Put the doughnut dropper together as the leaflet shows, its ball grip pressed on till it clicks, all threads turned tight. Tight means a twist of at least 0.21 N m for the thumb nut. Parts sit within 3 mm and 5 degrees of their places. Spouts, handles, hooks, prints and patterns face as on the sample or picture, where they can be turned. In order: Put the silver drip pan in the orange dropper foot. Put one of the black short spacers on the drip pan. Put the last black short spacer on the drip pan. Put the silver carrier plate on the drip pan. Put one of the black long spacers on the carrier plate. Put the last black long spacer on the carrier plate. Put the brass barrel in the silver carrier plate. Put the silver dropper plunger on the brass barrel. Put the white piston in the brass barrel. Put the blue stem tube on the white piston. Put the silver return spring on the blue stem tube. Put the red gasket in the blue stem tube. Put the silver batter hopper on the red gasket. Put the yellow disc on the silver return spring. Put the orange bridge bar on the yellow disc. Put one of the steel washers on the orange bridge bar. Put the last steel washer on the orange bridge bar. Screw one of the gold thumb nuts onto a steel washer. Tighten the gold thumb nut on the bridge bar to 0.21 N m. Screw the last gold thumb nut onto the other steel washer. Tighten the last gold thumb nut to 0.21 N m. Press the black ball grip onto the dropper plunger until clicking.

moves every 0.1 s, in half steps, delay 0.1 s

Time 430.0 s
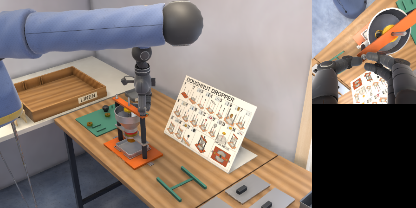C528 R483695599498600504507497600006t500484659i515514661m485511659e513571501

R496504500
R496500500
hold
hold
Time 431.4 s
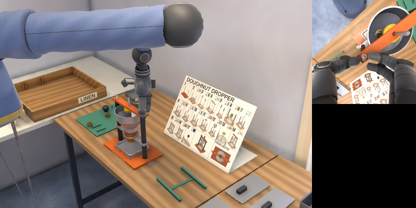C528 R483697599498600504507496600019t500478659i515521661m485519660e513572501

hold
Rm500501500
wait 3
R496486500t500497500i500503500m500504500
R496474500t500491500i500509500m500509500
R496460504500498498500
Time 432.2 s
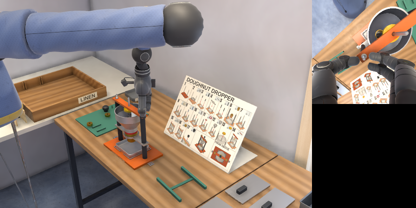C528 R483695599498600504507496600023t500476659i515522661m485522660e513572501

R495454514500494498500e498474506
R490462535500484500500
R483480553500476500500
R478498569500470500500
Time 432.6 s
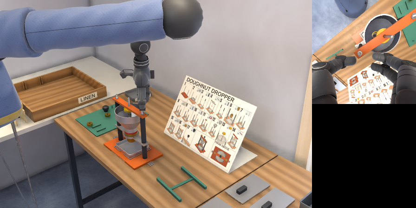C528 R482688604498600504499496600038t500469659i515530661m485529660e513567503

R474510579500464498500e505496588
R470516582500462498500
R466518578500462498500
R462522576500462500500
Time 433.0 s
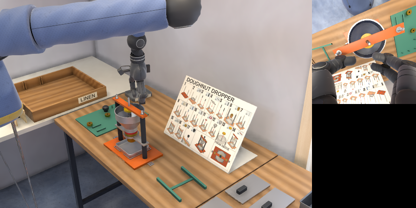C528 R477691621498600503473497596038t500469659i515530661m485529660e513566523

R460524574500462498500
R460524574502462498500e489510589
R460524574502462498500e485508589
R460526572500462500500e482514587
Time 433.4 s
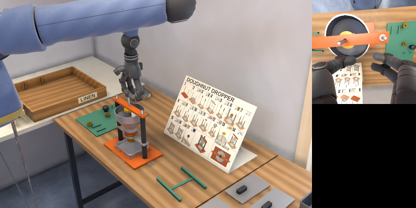C528 R469696637498600502447497585038t500469659i515530661m485529660e512568543

R458532570500462500500e480520585
R457540568502462498500
R455544564502462498500
R453550562502462500500
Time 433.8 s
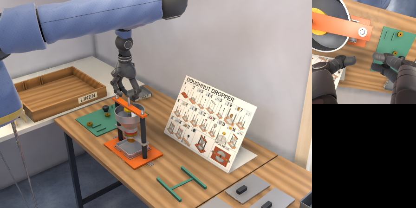C528 R461704652498600501425498566038t500469659i515530661m485529660e507572563

R453552560502462498500e468532582
R453556558502462498500e466528580
R451554561502460498500
R451558559500462500500
